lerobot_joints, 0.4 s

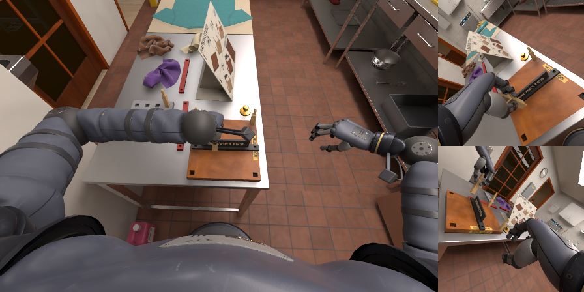R joints -7 36 18 110 88 -72 -55, 449 -298 173, 25 33 -91, 55 73 42, 34, tips 15 22 125, 24 71 126, 6 72 125, -10 40 66, -21 39 60. L joints 61 30 -82 128 29 -98 84, 425 43 187, -1 0 -100, -100 7 1, 9, tips 15 -36 124, 23 -58 125, 6 -62 125, -10 -43 56, -22 -42 51. Torso joints 800. Base. Head 5 60. Camera 116 6 674, 50 4 -87, 9 -100 0
{"right_j1.pos": -6.8, "right_j2.pos": 36.0, "right_j3.pos": 18.0, "right_j4.pos": 109.9, "right_j5.pos": 88.5, "right_j6.pos": -71.6, "right_j7.pos": -54.6, "right_grip.pos": 36, "right_thumb_x.pos": 14.8, "right_thumb_y.pos": 22.1, "right_thumb_z.pos": 124.5, "right_index_x.pos": 23.9, "right_index_y.pos": 71.3, "right_index_z.pos": 125.7, "right_middle_x.pos": 6.4, "right_middle_y.pos": 71.6, "right_middle_z.pos": 125.0, "right_ring_x.pos": -10.0, "right_ring_y.pos": 40.2, "right_ring_z.pos": 65.9, "right_little_x.pos": -21.2, "right_little_y.pos": 38.6, "right_little_z.pos": 59.6, "left_j1.pos": 60.7, "left_j2.pos": 29.9, "left_j3.pos": -81.8, "left_j4.pos": 128.4, "left_j5.pos": 28.7, "left_j6.pos": -98.1, "left_j7.pos": 84.3, "left_grip.pos": 10, "left_thumb_x.pos": 14.9, "left_thumb_y.pos": -35.5, "left_thumb_z.pos": 123.8, "left_index_x.pos": 23.3, "left_index_y.pos": -57.8, "left_index_z.pos": 124.6, "left_middle_x.pos": 5.7, "left_middle_y.pos": -62.0, "left_middle_z.pos": 125.2, "left_ring_x.pos": -10.3, "left_ring_y.pos": -43.1, "left_ring_z.pos": 56.0, "left_little_x.pos": -22.1, "left_little_y.pos": -42.3, "left_little_z.pos": 50.8, "t1.pos": 799.8, "forward.pos": 0.0, "left.pos": 0.0, "turn_left.pos": 0.0, "pan.pos": 5.0, "tilt.pos": 60.0}

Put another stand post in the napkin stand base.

{"right_j1.pos": -6.9, "right_j2.pos": 35.8, "right_j3.pos": 17.9, "right_j4.pos": 109.7, "right_j5.pos": 88.5, "right_j6.pos": -71.5, "right_j7.pos": -55.0, "right_grip.pos": 36, "right_thumb_x.pos": 14.7, "right_thumb_y.pos": 22.2, "right_thumb_z.pos": 124.5, "right_index_x.pos": 23.9, "right_index_y.pos": 72.1, "right_index_z.pos": 125.3, "right_middle_x.pos": 6.4, "right_middle_y.pos": 71.6, "right_middle_z.pos": 125.0, "right_ring_x.pos": -10.0, "right_ring_y.pos": 40.3, "right_ring_z.pos": 65.2, "right_little_x.pos": -21.0, "right_little_y.pos": 38.7, "right_little_z.pos": 59.6, "left_j1.pos": 59.0, "left_j2.pos": 12.8, "left_j3.pos": -86.2, "left_j4.pos": 120.7, "left_j5.pos": 24.4, "left_j6.pos": -104.4, "left_j7.pos": 89.0, "left_grip.pos": 0, "left_thumb_x.pos": 12.9, "left_thumb_y.pos": -41.5, "left_thumb_z.pos": 121.8, "left_index_x.pos": 23.3, "left_index_y.pos": -58.8, "left_index_z.pos": 124.6, "left_middle_x.pos": 5.8, "left_middle_y.pos": -54.0, "left_middle_z.pos": 121.1, "left_ring_x.pos": -10.6, "left_ring_y.pos": -42.6, "left_ring_z.pos": 55.8, "left_little_x.pos": -21.7, "left_little_y.pos": -42.3, "left_little_z.pos": 50.7, "t1.pos": 801.6, "forward.pos": 0.0, "left.pos": 0.0, "turn_left.pos": 0.0, "pan.pos": 5.1, "tilt.pos": 60.0}
